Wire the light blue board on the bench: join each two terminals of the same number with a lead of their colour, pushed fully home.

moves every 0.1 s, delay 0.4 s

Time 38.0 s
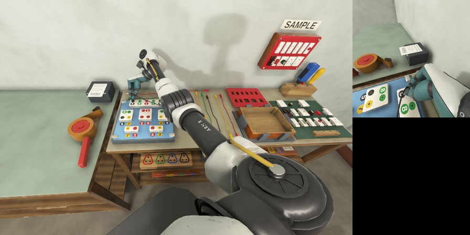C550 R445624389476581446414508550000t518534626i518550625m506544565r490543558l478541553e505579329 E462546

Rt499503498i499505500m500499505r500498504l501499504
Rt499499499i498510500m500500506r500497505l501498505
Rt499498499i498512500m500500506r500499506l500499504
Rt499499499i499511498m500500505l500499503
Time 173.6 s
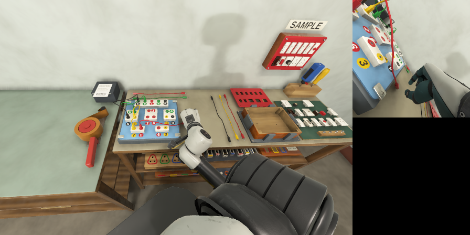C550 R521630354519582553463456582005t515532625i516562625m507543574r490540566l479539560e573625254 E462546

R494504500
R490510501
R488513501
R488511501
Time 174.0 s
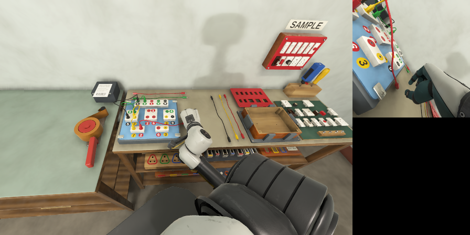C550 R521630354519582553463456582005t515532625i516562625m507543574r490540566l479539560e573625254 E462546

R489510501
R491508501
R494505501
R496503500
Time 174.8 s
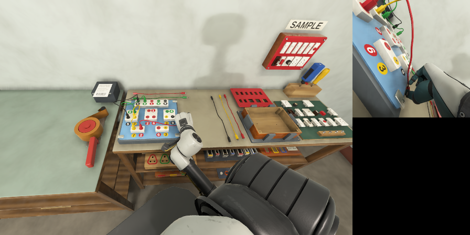C550 R515637355520582553463456582005t515532625i516562625m507543574r490540566l479539560e559630248 E462546

hold
Rt500506500i500496500
Rt500505500i501496500
Rt500505500i501496500
Rt500502499i500498499
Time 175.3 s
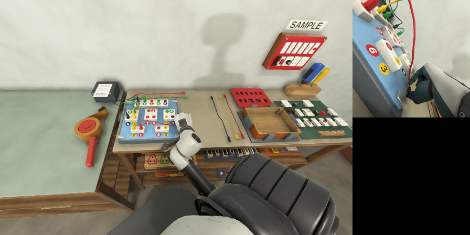C550 R514638355519582553463456582004t515533625i516561625m507543574r490540566l479539560e558630248 E462546

Rt500505498i500495498m500500498r500500498l500500498
Rt500508497i501493498m500500497r500500497
Rm500500497r500500497l501500497
Rm500500497r500500497
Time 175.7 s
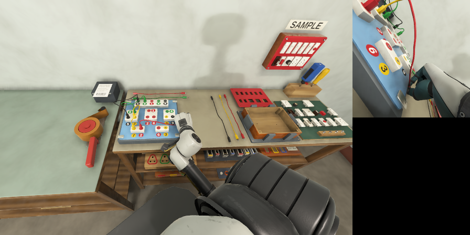C550 R514638355519582553463456582000t515539625i516557626m507543574r490540566l479539560e559630248 E462546

R499497499m500500497l501501498
R499494499m500500497r500501498l500501498
R499489500
R499484500
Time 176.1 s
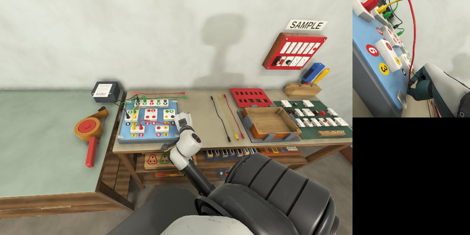C550 R514638355519582553463456582000t515539625i516556626m507544571r490540563l479539557e559630248 E462546

R499485500499500500500
R499492499
hold
hold
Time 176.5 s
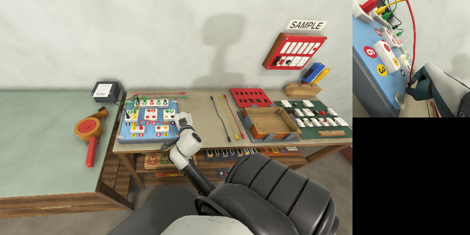C550 R514636355519582553463456582000t515539625i516556626m507544568r490541561l479540555e558631249 E462546

hold
R500490499
R500482499
R499485500
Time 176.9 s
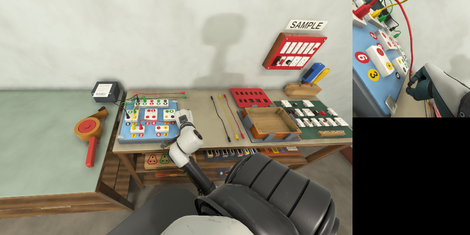C550 R514632355519583553463457582000t515539625i516556626m507544568r490541560l479540555e557631250 E462546

hold
hold
hold
R499498499
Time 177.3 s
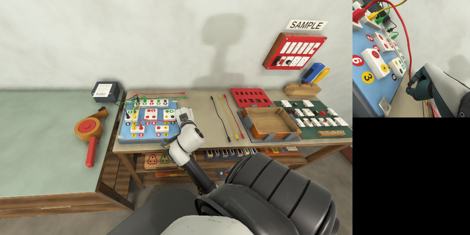C550 R514628355519583553463457582000t515539625i516556626m507544568r490541560l479540555e557631251 E462546

R499497499i501493498m500500499r500501499l500500499
R496489500498498498500t501508498r500501498
R493480502494495495500i501492498m500501498
R491476503488491490500l500501499
R490478503483487487500
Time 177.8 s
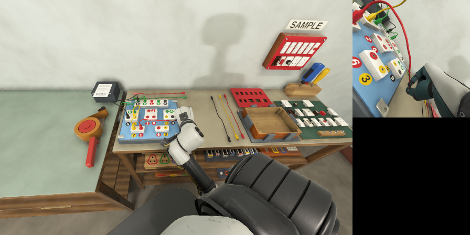C550 R514628355519583553463457582000t515539625i516556626m507544568r490541560l479540555e557631252 E462546

R489481503480485487500
R490482503480484489500t501510497i501492497
R490483504481482492500
R490483505483481494500
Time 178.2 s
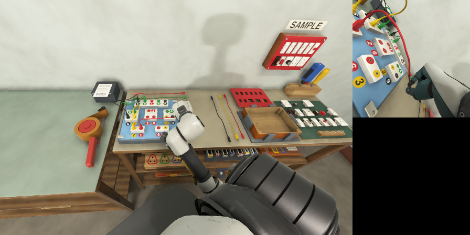C550 R512621356523587544452471582000t515539625i516556626m507545566r490542559l478541553e552633262 E462546

R491486505483483496500
R491488505482485498500
R492488503482486500500
R493485501482486502500
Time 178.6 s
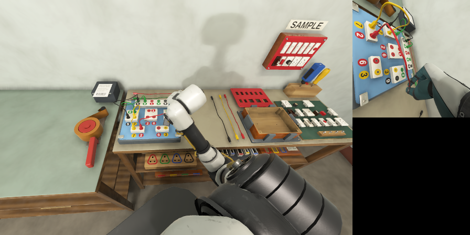C550 R508614357528592526430501571000t515539625i516556626m507545565r490542559l478541553e551627288 E462546

R494483498480487505500
R493482497477488507500
R492483497476489509500
R489484498476490511500
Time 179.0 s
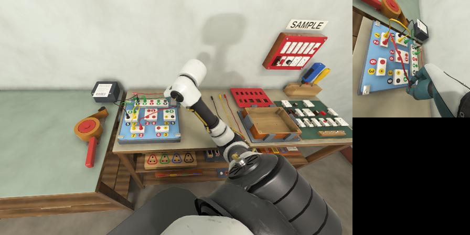C550 R505609358527596509416519551000t515540625i516556626m507545565r490542559l478541553e560612307 E462546

R488485500476493514500
R487487502476495515500
R485490504476497516500
R480493504476498516500
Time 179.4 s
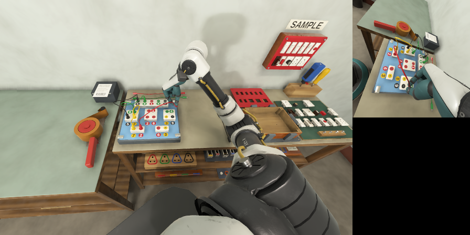C550 R502603357519596482407524528000t515540625i516556626m507545565r490542559l478541553e565598318 E462546

R473497504476500515500
R466502505478502513500
R460514504486502509500
R458526502496502503500
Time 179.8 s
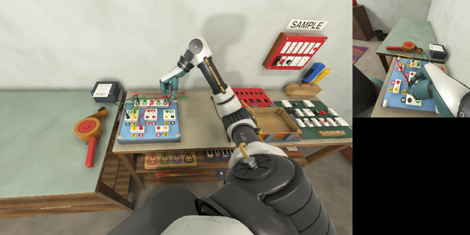C550 R496598357502587450402510515000t515540625i516556626m507545565r490542559l478541553e561593323 E462546

R464532499508502498500
R474530498517502496500
R483525498515502497500
R489520499508501499500
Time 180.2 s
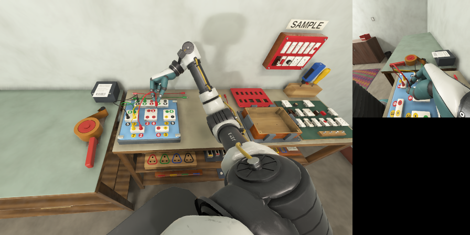C550 R481601359488570430401499515000t515540625i516556626m507545565r490542559l478541553e547597324 E462546

R494511499
hold
R499498499501501500500
hold
